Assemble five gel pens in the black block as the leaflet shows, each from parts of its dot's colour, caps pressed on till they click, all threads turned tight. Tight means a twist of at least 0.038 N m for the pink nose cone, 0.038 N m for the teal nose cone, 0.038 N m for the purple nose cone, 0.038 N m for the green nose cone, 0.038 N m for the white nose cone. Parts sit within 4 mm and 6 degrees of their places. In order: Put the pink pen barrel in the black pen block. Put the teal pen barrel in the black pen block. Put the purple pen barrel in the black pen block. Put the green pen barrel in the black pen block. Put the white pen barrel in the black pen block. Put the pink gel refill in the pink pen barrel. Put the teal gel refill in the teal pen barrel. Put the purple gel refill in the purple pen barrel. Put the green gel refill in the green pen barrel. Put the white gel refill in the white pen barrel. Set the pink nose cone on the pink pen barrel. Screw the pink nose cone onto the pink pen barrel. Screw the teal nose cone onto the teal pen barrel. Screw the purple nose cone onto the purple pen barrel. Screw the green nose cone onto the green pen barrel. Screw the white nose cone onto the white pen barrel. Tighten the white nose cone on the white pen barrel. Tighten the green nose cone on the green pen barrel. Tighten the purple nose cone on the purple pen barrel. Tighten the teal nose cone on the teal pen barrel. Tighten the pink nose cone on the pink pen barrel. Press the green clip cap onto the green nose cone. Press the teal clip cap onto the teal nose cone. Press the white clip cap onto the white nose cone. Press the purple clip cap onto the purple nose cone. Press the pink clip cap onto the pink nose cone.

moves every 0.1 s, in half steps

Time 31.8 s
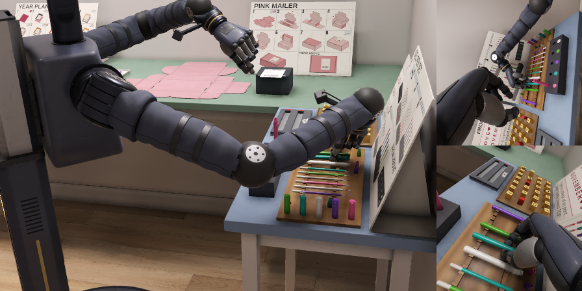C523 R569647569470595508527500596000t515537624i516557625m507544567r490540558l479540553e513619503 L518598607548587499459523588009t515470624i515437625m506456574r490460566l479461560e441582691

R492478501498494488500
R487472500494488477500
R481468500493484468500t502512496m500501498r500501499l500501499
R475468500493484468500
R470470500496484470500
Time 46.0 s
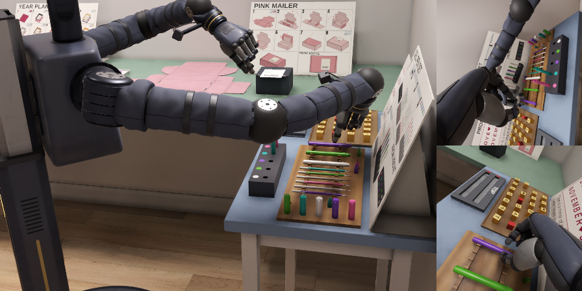C523 R575643591470595508527500596006t515532624i516562625m506544574r490540566l478539560e521602518 L518598607548587499459523588009t515470624i515437625m506456574r490460566l479461560e441581691

R499524498
R500522500
R500516500
R498510501
R498506501
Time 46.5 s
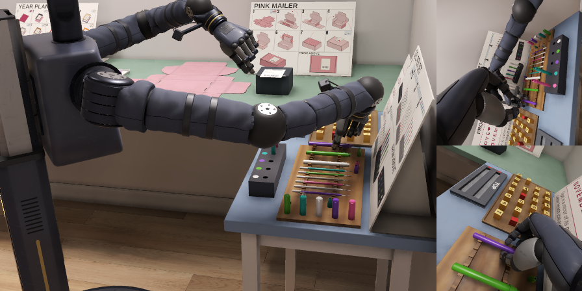C523 R575648591470595509527500596006t515532624i516562625m506544574r490540566l478539560e521605519 L518598607548587499459523588009t515470624i515437625m506456574r490460566l479461560e441581691

hold
hold
Rt500504500i500496500
Rt500505500i500495500
Ri501495500
Rt500505500i501495500
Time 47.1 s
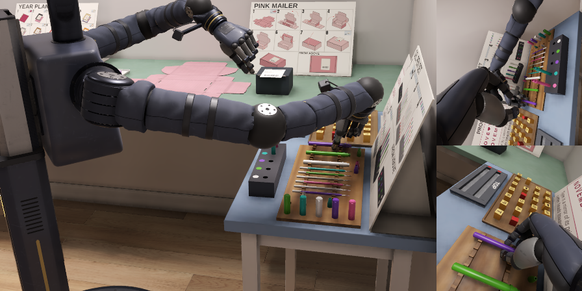C523 R575648591470595509527500596001t515535625i516558626m506544574r490540566l478539560e521605519 L518598607548587499459523588009t515470624i515437625m506456574r490460566l479461560e441581691

Rt500504499i501495499
Rt501509497i501491497m500500497r500500498l501501498
Rt501513495i502488495r500500497
Rm500500497l501500497
Rt501514495i502487495m500500497r500500497l501500498
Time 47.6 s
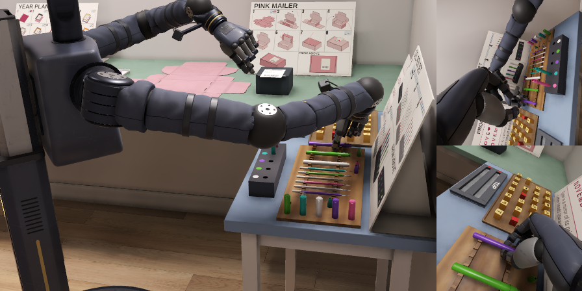C523 R575648591470595509527500596000t515536624i516556625m506544571r490540563l479540557e521605519 L518598607548587499459523588009t515470624i515437625m506456574r490460566l479461560e441581691

Rm500500497r500500497l500500498
R499500498t501513496m500500497l500500498
R499498498m500500497r500500497l500500498
R499492498
R499484498499498498500m500500497r500501497l500501498
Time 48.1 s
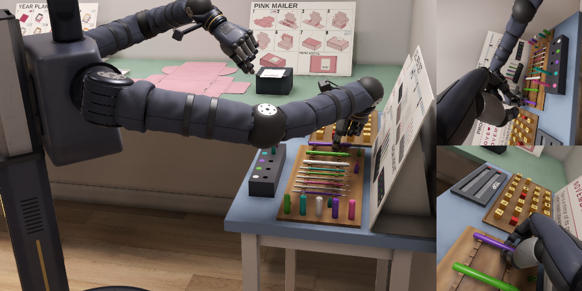C523 R575647591470595509527500596000t515536624i516556625m507544567r490540560l479540554e521605518 L518598607548587499459523588009t515470624i515437625m506456574r490460566l479461560e441581691

R492476494497492486500
R481468488493488475500m500500497r500501498l500501498
R471466483494484470500
R467468478494484470500e488478436
R464470476496484470500t502514496m500501499r500501499l500501499e483480432
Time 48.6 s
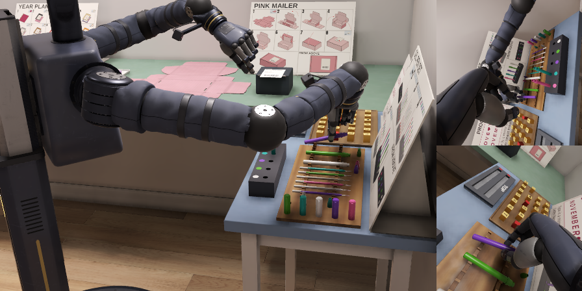C523 R570640587491600502516500599000t515536624i516556625m507544564r490541557l478541552e519601506 L518598606548587499459523588009t515470624i515437625m506456574r490460566l479461560e441581691

R462472477498484469500
R460476476498484469500
R459476474498484469500t503514495r499501499
R460478471498484469500
R460478471500484470500
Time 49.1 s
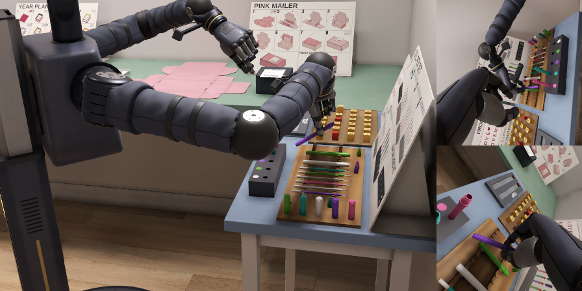C523 R562633580518598500502499600000t515536625i516556625m507545563r490542556l478542551e513598489 L518598607548588499459523588009t515470624i515437625m506456574r490460566l479461560e441581691

R459480474502484470500
R459480474502484470500
R459482472502484470500
R459482472505484471500
R459482472505484471500
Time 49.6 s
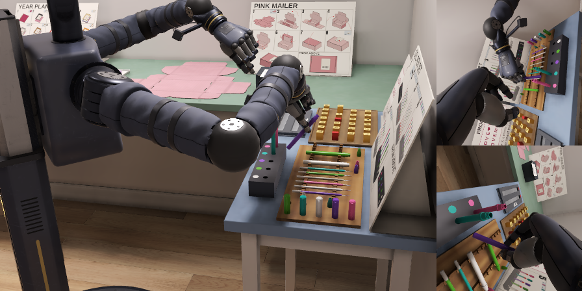C523 R550627572549587508485499599000t515536624i516556625m507545563r490542556l478542551e502596473 L518598607548588499459523588009t515470624i515437625m506456574r490460566l479461560e441581691

R459484472507484470500
R459486474507484470500
R459486474508484470500
R457488473509482471500
R455488473509482471500
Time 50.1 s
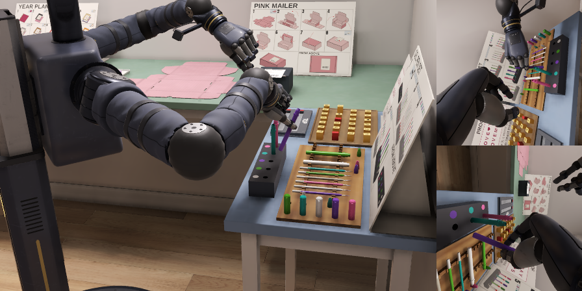C523 R540622565569568523469499595000t515536624i516556625m507545563r490542556l478542551e486591458 L518598607548588499459523588009t515470624i515437625m506456574r490460566l479461560e441581691

R455490475511484471500
R456494477512484473500
R457498481514484472500
R463502485514484472500e441480476
R478504491512486479500e461502484
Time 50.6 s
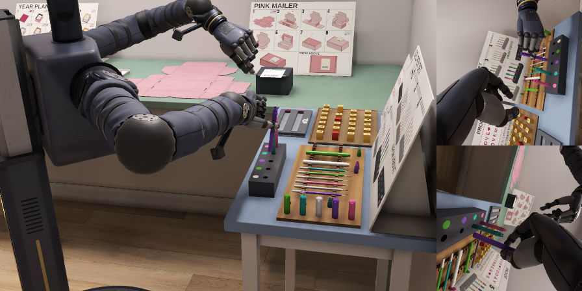C523 R528620560580544541455498589000t515536624i516556625m507545563r490542556l478542551e467583449 L518598607548587499459523588009t515470624i515437625m506456574r490460566l479461560e441581691

R492506494509490484500
R497508497507492485500
R497508499506492485500
R496510501
R496514501501498497500
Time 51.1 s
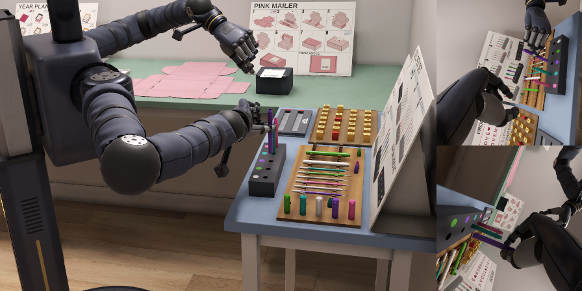C523 R527621559581531549449498586000t515536624i516556625m507545563r490542556l478542551e463591447 L518598606548587499459523588009t515470624i515437625m506456574r490460566l479461560e441581691

R498514501 L500500500
R502508499 L500500500
R500504500
hold
hold
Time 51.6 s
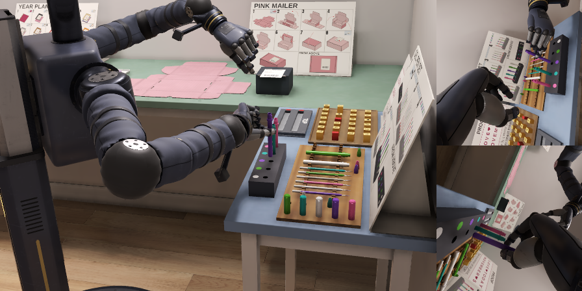C523 R527623559581530550448498586000t515536624i516556625m507545563r490542556l478542551e463593447 L518598606548587499459523588009t515470624i515437625m506456574r490460566l479461560e441581691

R501502504
R502504506
R501508502499500503500
R500510500
R500510500
